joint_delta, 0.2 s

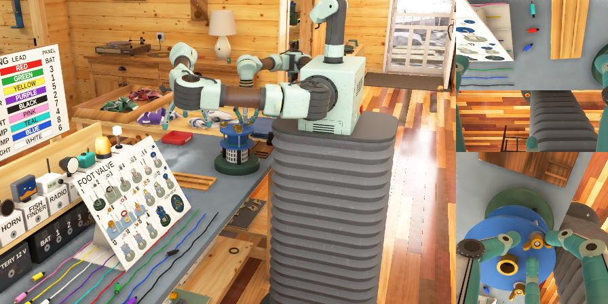R joints 84 55 -83 120 -130 114 42, 425 -257 981, 0 0 -100, -97 25 0, 36, tips 0 -25 147, 23 14 147, -22 13 147. L joints 96 30 -80 95 -130 128 -41, 512 135 1083, 0 0 -100, 48 -88 0, 142, tips 0 88 144, 76 -44 143, -76 -44 143. Torso joints 399. Base. Camera -235 1593 1601, 35 -86 -36, -93 -37 -1

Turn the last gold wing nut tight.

R457496558494462551820499t500500500i497502499m500500500 Li500500500m500500500 B500500500
